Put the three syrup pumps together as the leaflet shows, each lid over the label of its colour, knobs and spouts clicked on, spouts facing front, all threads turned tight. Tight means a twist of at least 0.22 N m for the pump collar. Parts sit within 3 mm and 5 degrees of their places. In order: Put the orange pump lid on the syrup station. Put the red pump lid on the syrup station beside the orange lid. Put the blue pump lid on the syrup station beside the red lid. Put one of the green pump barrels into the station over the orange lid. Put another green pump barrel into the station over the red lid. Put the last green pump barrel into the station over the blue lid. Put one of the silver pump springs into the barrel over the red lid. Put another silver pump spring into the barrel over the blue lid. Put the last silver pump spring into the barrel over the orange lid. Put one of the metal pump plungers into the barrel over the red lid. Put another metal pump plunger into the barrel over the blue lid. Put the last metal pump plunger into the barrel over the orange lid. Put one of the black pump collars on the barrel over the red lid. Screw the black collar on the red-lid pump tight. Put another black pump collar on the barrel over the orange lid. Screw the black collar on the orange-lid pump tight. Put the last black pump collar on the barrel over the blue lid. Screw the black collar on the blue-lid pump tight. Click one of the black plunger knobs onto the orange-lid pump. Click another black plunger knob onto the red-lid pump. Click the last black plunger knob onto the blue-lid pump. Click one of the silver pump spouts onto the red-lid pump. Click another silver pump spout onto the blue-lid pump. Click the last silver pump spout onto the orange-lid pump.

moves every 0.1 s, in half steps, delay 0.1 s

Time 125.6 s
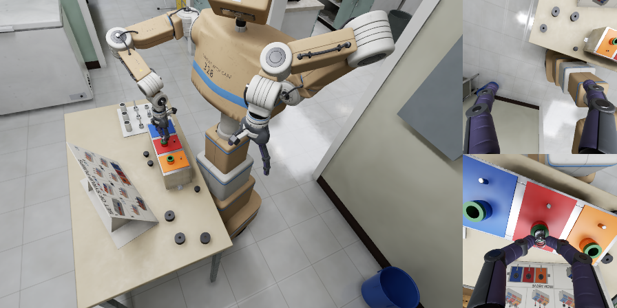C551 R442722448500600500567500426012t500486646i500515647e408625479 L529640362500600500429500571126t500575646i500426647e583554380

R502510504
hold
hold
hold
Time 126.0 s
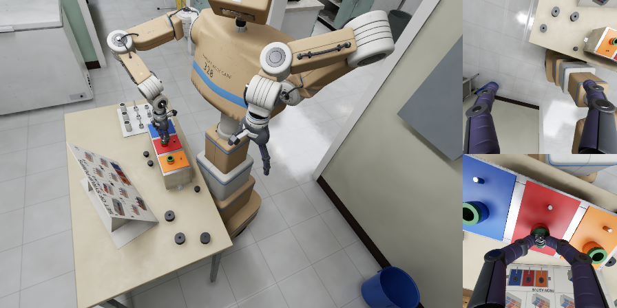C551 R442724448500600500567500426013t500485646i500515647e408627479 L529640362500600500429500571126t500575646i500426647e583554380

Rt500504499i500493498
R500496502t500499500i500499500
Rt500498500i500502500
Rt500496500i500504500
Rt500494499i500507499
Rt500494500
